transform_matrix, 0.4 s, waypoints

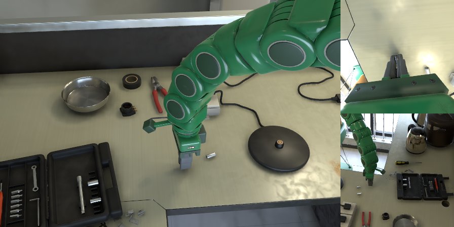R 477 545 26, 0 0 -100, 99 11 0, 8. Camera -129 637 759, 73 -6 -68, -8 -100 0
matrix: -0.111 0.994 0.000 0.477 0.994 0.111 0.000 0.545 0.000 0.000 -1.000 0.026; gripper: 0.008

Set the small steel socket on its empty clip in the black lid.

matrix: -0.112 0.994 -0.001 0.454 0.994 0.112 -0.001 0.587 -0.001 -0.001 -1.000 0.070; gripper: 0.006
